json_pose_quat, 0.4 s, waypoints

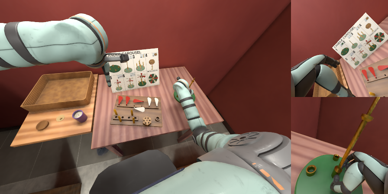R 455 -509 32, 36 -19 -91, -46 -89 0, 10, tips 14 23 90, 15 53 91, 5 38 53. L 467 -2 335, 0 0 -100, -100 0 0, 81, tips 13 10 103, 18 -89 104, 3 -90 105. Camera 130 -29 605, 55 -24 -80, -35 -94 4
{"right": {"position": [0.455, -0.509, 0.032], "rotation": [0.050, 0.951, -0.229, 0.201], "gripper": 0.010, "thumb": [0.014, 0.023, 0.090], "index": [0.015, 0.053, 0.091], "middle": [0.005, 0.038, 0.053]}, "left": {"position": [0.467, -0.002, 0.335], "rotation": [0.000, -0.707, 0.707, 0.001], "gripper": 0.081, "thumb": [0.013, 0.010, 0.103], "index": [0.018, -0.089, 0.104], "middle": [0.003, -0.090, 0.105]}}

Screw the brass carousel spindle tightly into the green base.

{"right": {"position": [0.452, -0.510, 0.029], "rotation": [-0.019, 0.975, 0.081, 0.206], "gripper": 0.020, "thumb": [0.013, 0.017, 0.090], "index": [0.014, 0.060, 0.091], "middle": [0.005, 0.036, 0.059]}}
